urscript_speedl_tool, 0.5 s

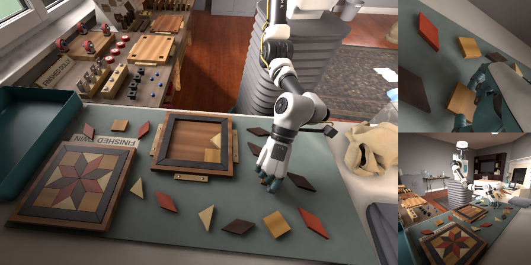R 220 526 253, 1 100 0, -37 1 -93, 27, tips 16 18 107, 16 77 108, 6 43 66, -9 40 58, -21 39 53. Base. Camera 538, 1 77 64, 100 -1 0

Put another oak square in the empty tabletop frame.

speedl(in_tool([-0.081, -0.041, -0.080, -0.01, -0.01, -0.10]), a=5)
rq_move(222)
set_thumb([0.000, 0.000, 0.000])
set_index([0.000, 0.000, 0.000])
set_middle([0.000, 0.001, -0.002])
set_ring([-0.002, 0.002, -0.002])
set_little([0.000, 0.002, -0.002])
set_base([0.000, 0.000, 0.000])
